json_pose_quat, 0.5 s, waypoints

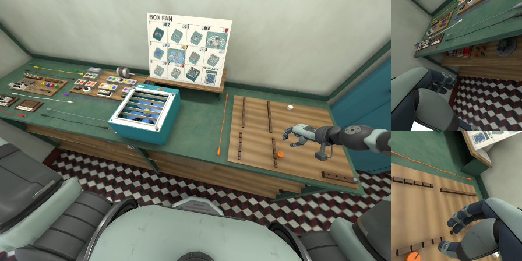R 439 -336 146, 1 0 -100, 84 55 1, 22, tips 12 22 105, 20 56 106, 6 56 106, -8 34 55. L 141 590 168, 0 0 -100, -63 -78 0, 81, tips 13 10 103, 18 -89 104, 3 -89 105, -11 -90 102. Base. Head 8 57. Camera 122 11 639, 53 8 -84, 14 -99 0
{"right": {"position": [0.439, -0.336, 0.146], "rotation": [0.002, 0.475, 0.880, 0.002], "gripper": 0.022, "thumb": [0.012, 0.022, 0.105], "index": [0.020, 0.056, 0.106], "middle": [0.006, 0.056, 0.106], "ring": [-0.008, 0.034, 0.055]}, "left": {"position": [0.141, 0.590, 0.168], "rotation": [0.001, 0.943, -0.333, 0.001], "gripper": 0.081, "thumb": [0.013, 0.010, 0.103], "index": [0.018, -0.089, 0.104], "middle": [0.003, -0.089, 0.105], "ring": [-0.011, -0.090, 0.102]}, "base": [0.000, 0.000, 0.000], "head": [0.144, 0.998]}

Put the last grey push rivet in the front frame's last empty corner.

{"right": {"position": [0.385, -0.532, 0.108], "rotation": [0.001, 0.643, 0.766, 0.001]}, "left": {"position": [0.141, 0.589, 0.169]}, "head": [0.143, 0.998]}
